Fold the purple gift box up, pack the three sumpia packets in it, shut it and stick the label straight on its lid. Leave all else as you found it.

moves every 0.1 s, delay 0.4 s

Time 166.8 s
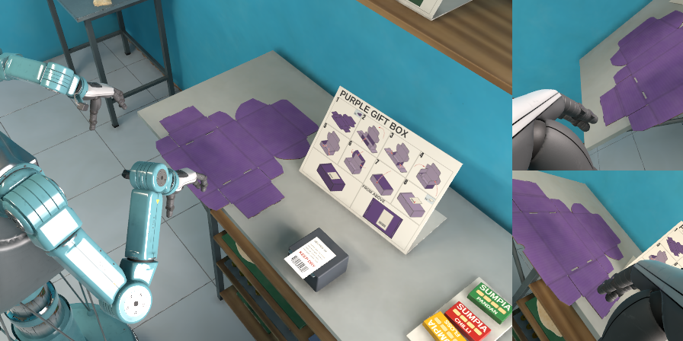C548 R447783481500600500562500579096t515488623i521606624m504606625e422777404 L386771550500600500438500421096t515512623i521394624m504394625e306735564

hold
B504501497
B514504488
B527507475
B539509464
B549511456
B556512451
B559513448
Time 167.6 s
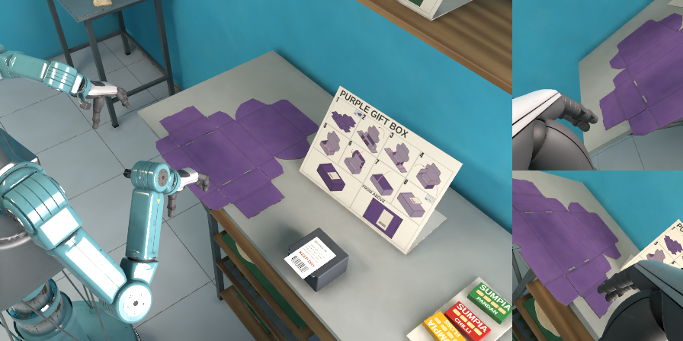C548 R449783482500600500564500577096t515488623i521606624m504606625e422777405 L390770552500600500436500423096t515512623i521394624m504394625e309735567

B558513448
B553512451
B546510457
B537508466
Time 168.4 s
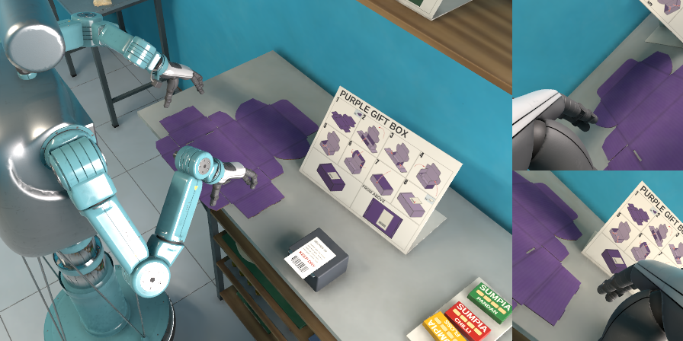C548 R480783487500600500583500556096t515488623i521606624m504606625e431777420 L442771571500600500417500444096t515512623i521394624m504394625e367735607

hold
hold
hold
hold
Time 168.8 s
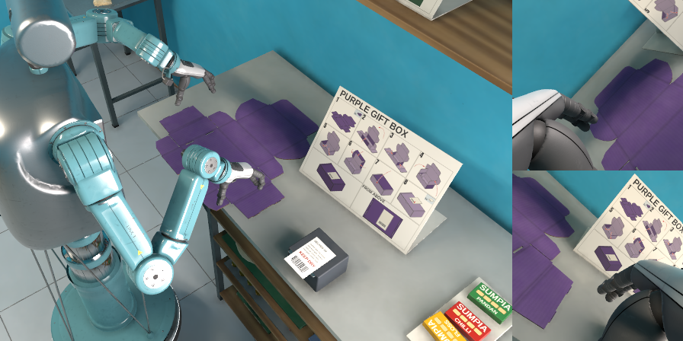C548 R483783487500600500585500553096t515488623i521606624m504606625e433777423 L448771572500600500415500447096t515512623i521394624m504394625e377735612

hold
R500504500e501503499 L500504500e500516496
R500512500e503509497 L501512500e500539490
R500520500e504516495 L501520500e501555486
R501522500e505519495 L500522500e501558484
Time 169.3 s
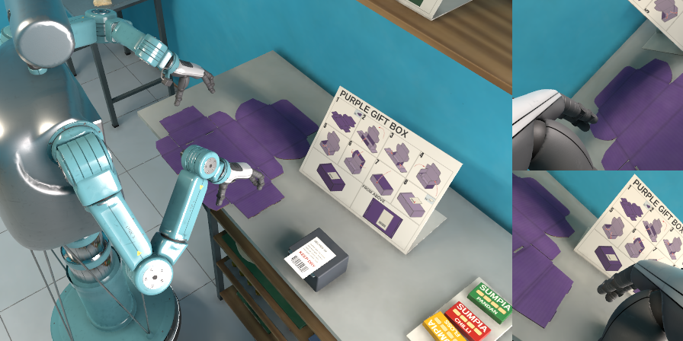C548 R482783487500600500584500554096t515488623i521606624m504606625e433777422 L447771572500600500416500446096t515512623i521394624m504394625e377735612

R500519500e505518496 L500520500e502553482
R500512500e505511496 L500513500e502543481
Re504503497 L499504500e501528482
Le500512489
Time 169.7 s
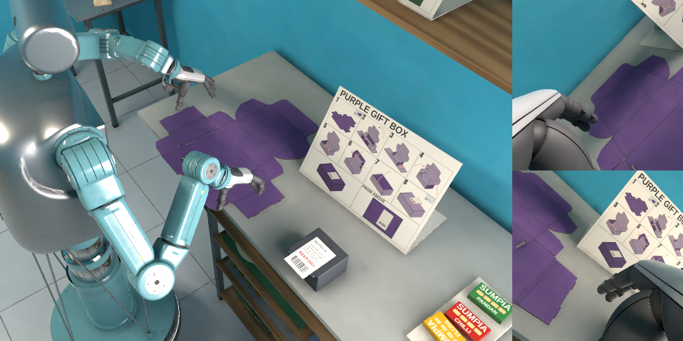C548 R483791487500600500585500553096t515488623i521606624m504606625e434782421 L448778572500600500415500447096t515512623i521394624m504394625e377755607

R499500500
hold
hold
Lt518509496i501488494m500486497
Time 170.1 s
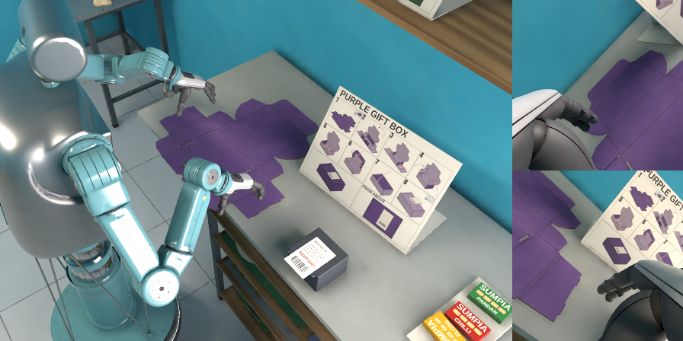C548 R483794487500600500584500553096t515488623i521606624m504606625e435785420 L448781572500600500415500447096t515512623i521394624m504394625e378768601

R500500500 Lt517518492i502490496m500479493
Lt516519490i503491496m500479492
Lt515512491i502492496m500480490
Lt516508492i502492495m500484491
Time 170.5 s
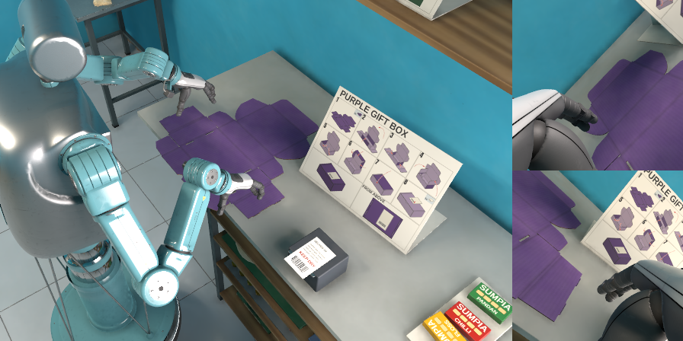C548 R483794487500600500584500554096t515488623i521606624m504606625e435785419 L447781572500600500416500446096t519514623i521392623m504390625e378768600

Lt516505492i501492495m500488493
Lt517502492i501492494m500491494
Lt516501492m500493495
Li501492495m500494496
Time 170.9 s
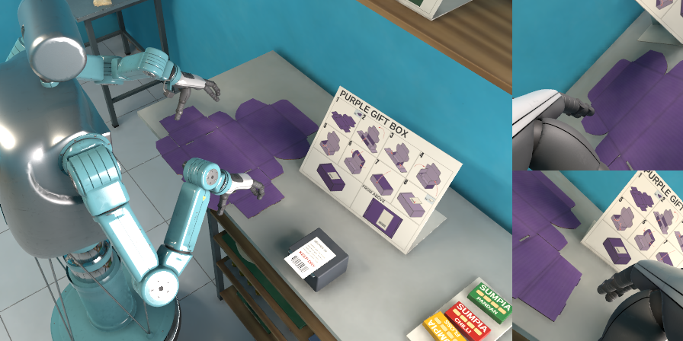C548 R483794487500600500584500553096t515488623i521606624m504606625e435785419 L447781572500600500416500446096t540529614i524382619m504365615e378768600

Lt510499495i501492494m501495496
Lt510499495i501492494m501495496
Lt510499496i501493494
Rt514493497i501509496m500510498 Lt510498495i501493494
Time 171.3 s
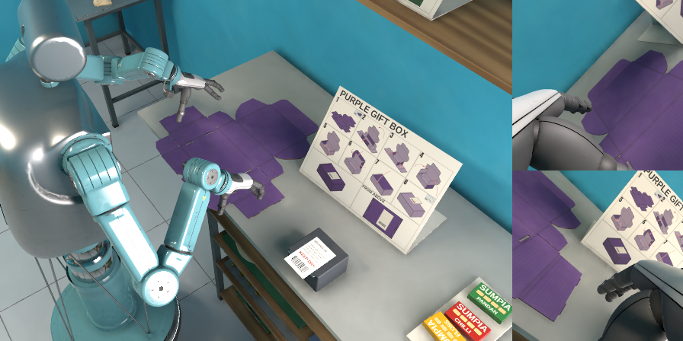C548 R483794487500600500584500553096t515488623i521606624m504606625e435785419 L447781572500600500416500446096t562531604i525376615m504352607e378768600

Rt517483492i502510495m500521493 Lt512498491i501493493m500499499
Rt515481490i503509496m500521492 Lt513500488i500493493
Rt512486491i502508495m500520490 Lt512499489i500493493
Rt514494494i502508496m500516491 Lt509498492i500493493
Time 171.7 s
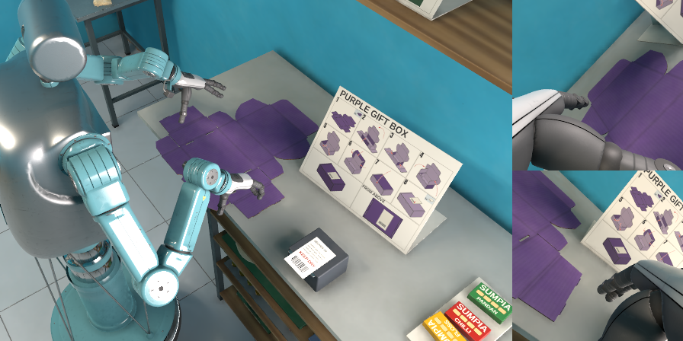C548 R483794487500600500584500553096t518486623i521607624m504609625e435785419 L447781572500600500416500446096t575526600i526368609m505347602e378768600

Rt517498495i501508495m500512493 Lt510497491i501493493
Rt517500495i501508495m501509495 Lt511496489i501494493
Rt518499493i501508495m501507496 Lt510496489i501496495
Rt518499491i501508495m500506496 Lt510497486
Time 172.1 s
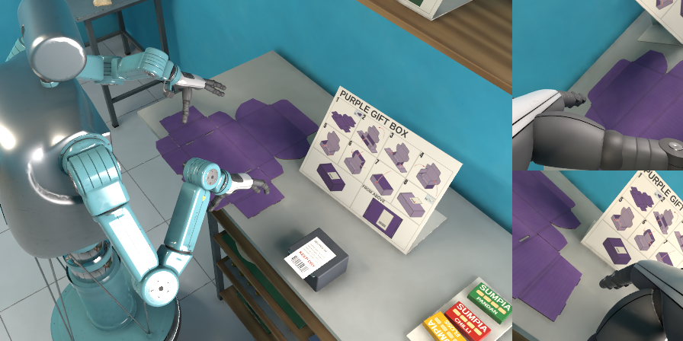C548 R483794487500600500584500553096t538468612i524616620m504636614e435785419 L447781572500600500416500446096t590525587i526362603m505347602e378768600

Rt517499490i501508495m500506496 Lt509496485i500498497
Rt516497488i500507494m500505496 Lt509495485
Rt516500488i500507494m500505496 Lt507495486i500497497
Rt515501487i500507494 Lt506495489
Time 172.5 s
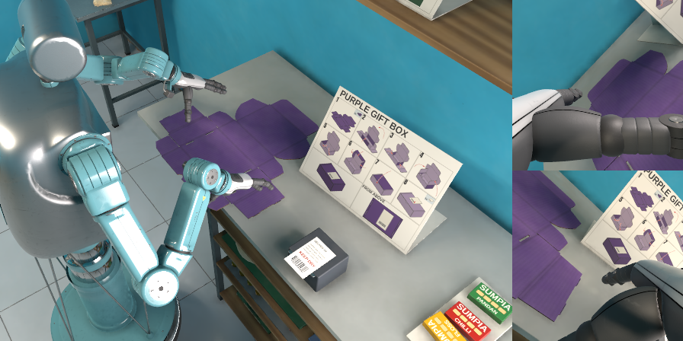C548 R483794487500600500584500553096t559473609i525622616m505646608e435785419 L447781572500600500416500446096t602519576i527357598m505347602e378768600

R501500501500499500500t514500486i501507494 L499501502500501500500t505495488
R505499504499493502500t512501487i501507493 L494502511499507502500t505495489i500501501
R510498508498487504500t510503490i501507494 L488504521497513504500t504494487
R512497510497484504500t511504489i501507494 L485506527496515505500t503495488
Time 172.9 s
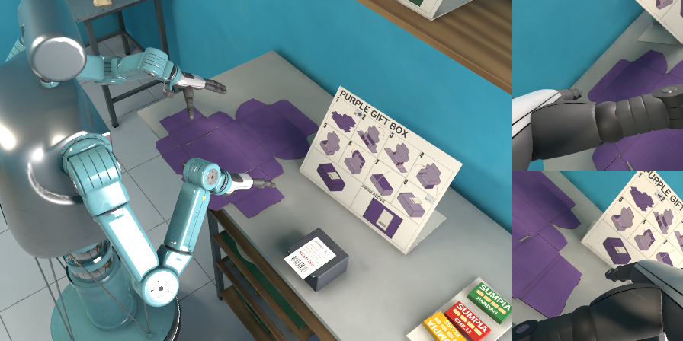C548 R483794487500600500584500553096t581476597i525629612m504653603e435785419 L447781572500600500416500446096t613512558i527356597m505347602e378768600

R512497511497483504500t510505489i501507493 L484506528496516504500t503496487
R512497510497483504500t509503487i501506493 L484505527497516504500t502497491
R512497510498483504500t509501483i500505494 L484505527497516505500t501498493
R512497511498484504500t509505484i500503496 L485506527497516505500
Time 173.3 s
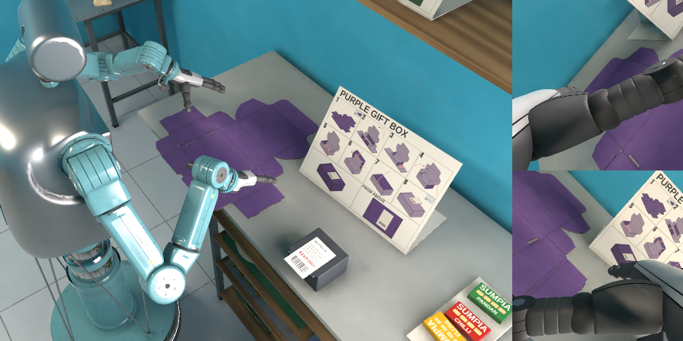C548 R486793490496600497575505566096t598480580i526637605m504654602e442783421 L443783580495600497408494460096t620503542i527356597m505347602e368767607

R512497511497484504500t508506484 L485505526497516505500
R512497510497484504500t507505483 L485505526496516505500
R512497510498483505500t506506484 L484506527496516505500
R512498511498483505500t504506485 L484506527497516505500
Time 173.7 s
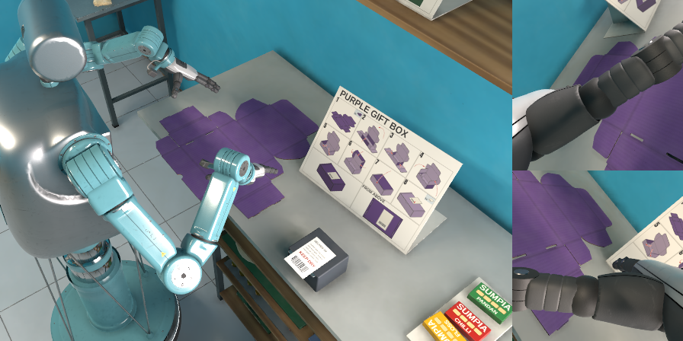C548 R490792494492599492558511581096t610486566i527643598m504653602e449779424 L437785590488599495403487481096t622499533i527356597m505347602e358764612

R512498511497484504500t503505484 L485506526497516505500
R511497510497484504500t502503487 L487508525497515504500
R512497510498484504500 L488512524498514504500
R512500510498484504500 L494522521499510503500
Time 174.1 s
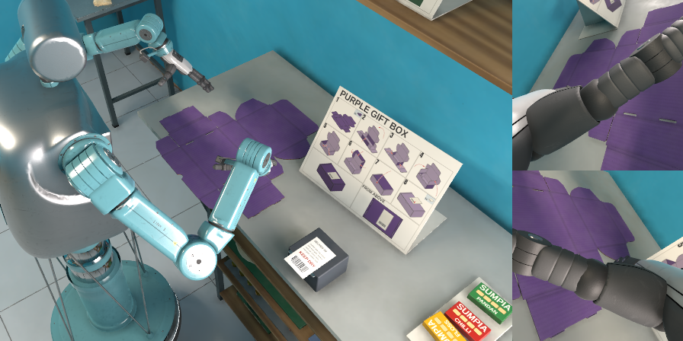C548 R495791498488598485535518592096t619497547i527643597m504653602e458774430 L429787601480598493402480506096t622499531i527356597m505347602e350760617

R512505510498486503500e514486517 L501532517499505502500
R513517509498490502500e510489510 L506540514499502501500
R514529507499494501500 L507540512
R514539506 L505526507501500500500
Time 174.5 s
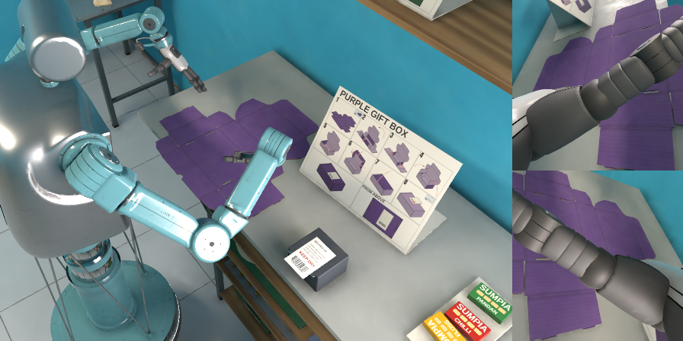C548 R501790503486596477508524597096t622501532i527643597m504653602e467767441 L424793612472596494407475528096t622499531i527356597m505347602e346757618

R513541505 L502510502
R508527502
hold
hold
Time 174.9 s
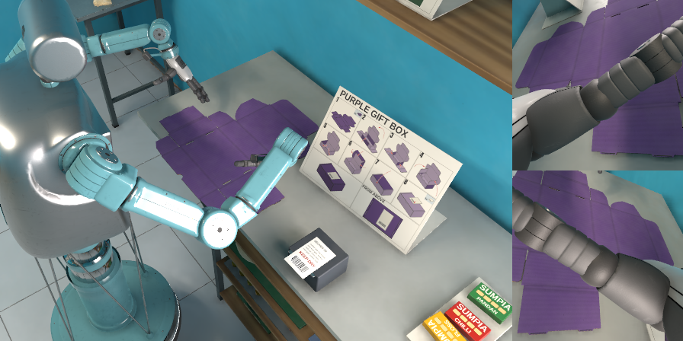C548 R506799506486596474497526597096t622501532i527643597m504653602e470765445 L426807617471596493408474530096t622499531i527356597m505347602e349761616

R500500500500500500500
hold
hold
R499510500 L500511499
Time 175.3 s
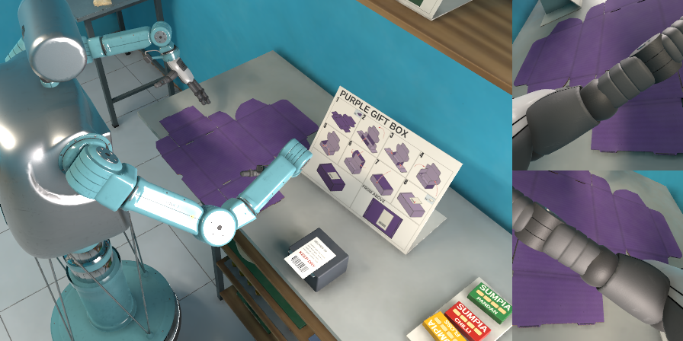C548 R508808507487596474497526597096t622501532i527643597m504653602e469766447 L426808617471596494408474530096t622499531i527356597m505347602e349762616

R499521499 L499521498500501500500
R498525498 L499524498
R498522499500499500500 L499521499
R499517499 L499518498
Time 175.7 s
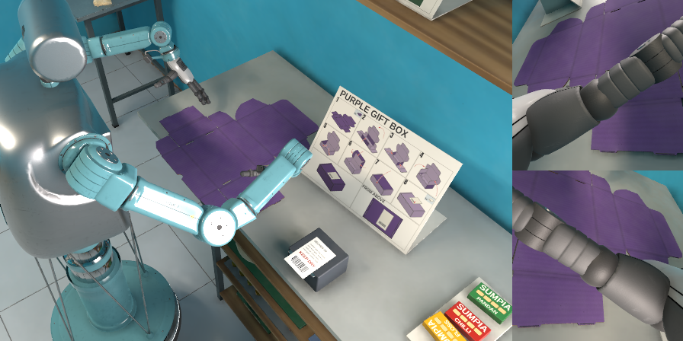C548 R508808507487596474497526597096t622501532i527643597m504653602e469766448 L426808617471596494408474530096t622499531i527356597m505347602e349762616

R499513500 L500514499
R499508500 L500508500
Rm499498501 Lm499501501
R500504500m499499501 Lm498502503
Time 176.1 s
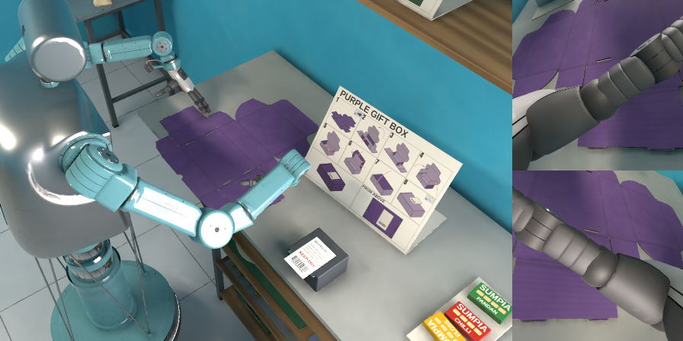C548 R508818506487596474496526597096t622501532i527643597m504653602e467769448 L425818616471596495408474531096t622499531i527356597m505347602e349765614

Rm499498502 Lm497503504
Rm499496504 L499503499m496504505
R497501500m499495505 L498502497m495504505
R493500499m498494506 L495501495m496505505
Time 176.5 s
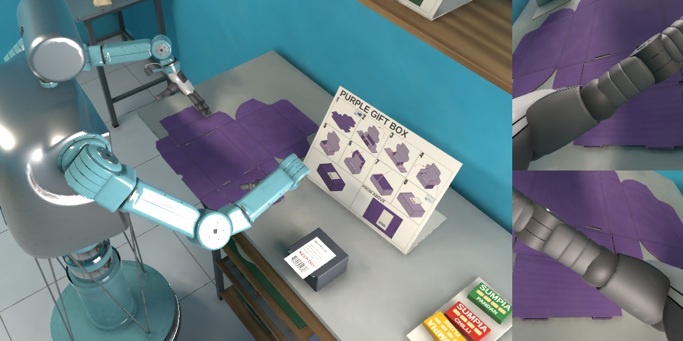C548 R508820506487596476496524597096t622501532i527643597m505654600e466770447 L426820616473596494408476531096t622499531i527356597m505346601e348766613

R486500497497499500500m499494507 L483501493500499503500m497504503
R479501496498497500500m502495507 L471501490500498503500m502499498
R475502496498496501500m506494508 L465501489m506501500
R475502497498496501500m509496505 L465501490500498502500m510503502
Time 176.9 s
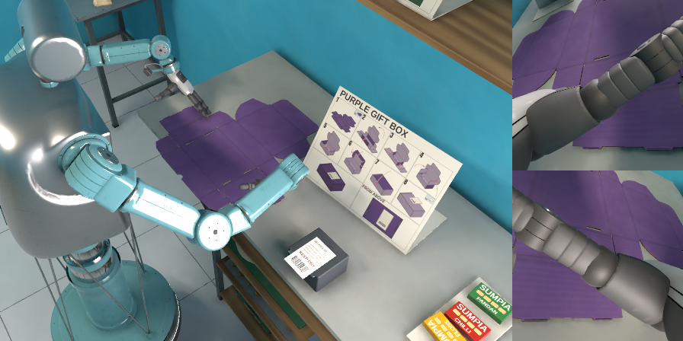C548 R507820506487596476496524597096t622501532i527643597m503653601e466770447 L425820616474596494408477531096t622499531i527356597m502346602e348766613

R475502498498496501500m511497503 L466501490500498502500m511505505
R476503497497496501500m510501498 L468501490500498502500m508506507
R484503498m506506491 L480501494m502506508
R493501499m502506491 L492499497m495506508
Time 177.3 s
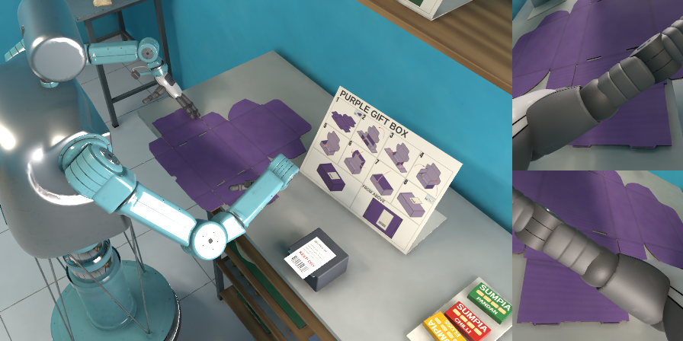C548 R499819505488596476493524597096t622501532i527643597m503652604e463773442 L414820611473596494407476529096t622499531i527356597m504345599e337765614

R499491500m496506491 L498491500m489506507
R498480498500498500500m491502495 L500484504499501501500m486504504
R486478492502496498500m492497503 L509489514498501497500m488500499
R472485486504493497500m498495507 L517500522497503493500m500495495
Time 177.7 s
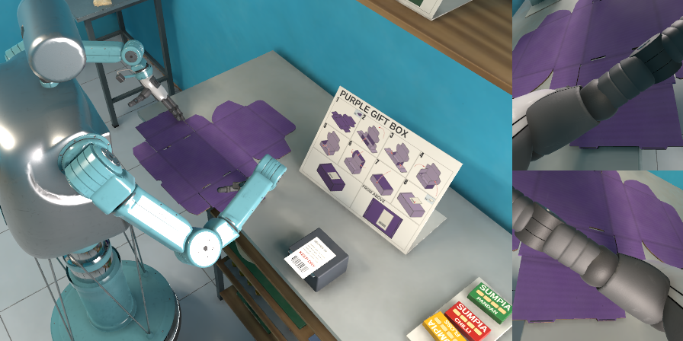C548 R492820504489596474491525596096t622501532i527643597m510656599e460775438 L404819608473596493407475526096t622499531i527356597m509348604e324759614

R462494481506490495500 L520510525495504490500m507495495
R456501479508489494500m502498504 L518515524494505488500m508497496
R454506483507489495500 L517517523494505486500m505498497
R453508490506490497500 L517517521494505486500m502496495
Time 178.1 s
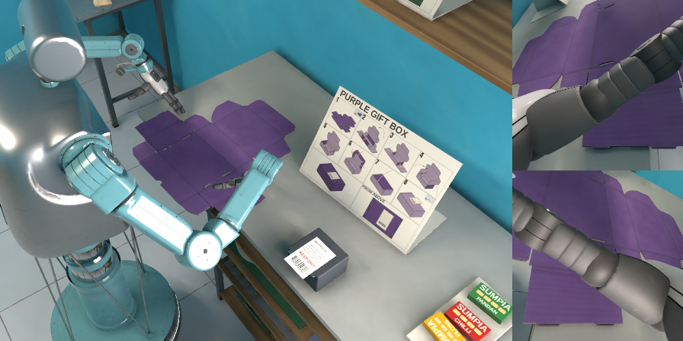C548 R488813502492597475487524596096t622501532i527643597m502656597e460774435 L406816612475597492406479528096t622499531i527356597m495351607e325758615

R452510500505492499500 L520519515494506486500
R451511506503494501500 L523519509494507486500
R451512509503494502500 L525520502494508487500
R455511510503495501500e478512501 L525518498495508489500
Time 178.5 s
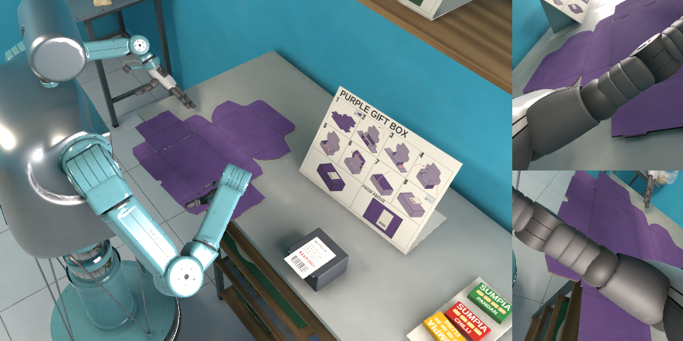C548 R470814495503599485473515595096t622501532i527643597m504654602e450776418 L414822622493598484407499536096t622499531i527356597m504349605e331764613

R471506506502497501500 L516512497497505493500
R489502502 L506504499
hold
hold
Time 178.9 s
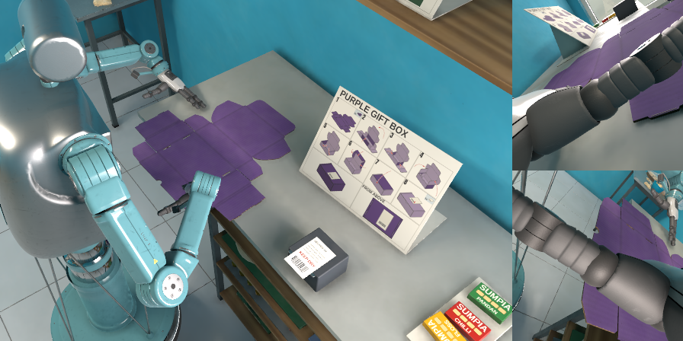C548 R449818497504600491464510593096t622501532i527643597m504654602e441779413 L425830625510596474413521544096t622499531i527356597m504346602e345770609

L499501500
hold
R500504500 L500501499
R500512499 L501503497
